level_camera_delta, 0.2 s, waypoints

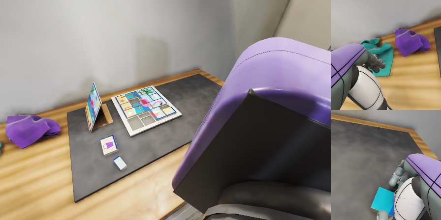R 235 379 449, -31 95 0, -8 -3 100, 30, tips 16 15 107, 16 78 108, 7 43 74, -10 40 66. L -305 197 122, 0 100 0, 87 0 -49, 96, tips 15 12 123, 21 -106 124, 4 -106 125, -13 -107 122. Base. Head -61 40. Camera 403, 0 64 77, 100 0 0

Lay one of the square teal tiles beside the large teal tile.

R500502500t500500500i500500500m500500500r500500499 L500500500
